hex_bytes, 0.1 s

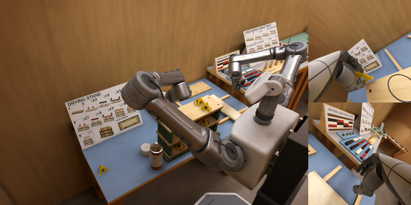R 560 933 1323, 0 100 0, 74 0 68, 40, tips 14 22 134, 26 79 136, 6 78 136, -11 44 71. L 14 801 954, -21 98 5, 71 18 -68, 22, tips 15 -31 134, 26 -69 136, 7 -69 135, -11 -45 65. Base. Camera 1085, 0 62 78, 100 1 0

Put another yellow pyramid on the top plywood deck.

8008008008008008009D98008008008008008008008008008008008008FA8A97F580F8198AFEDB800800800800800800800800800800800800800800800
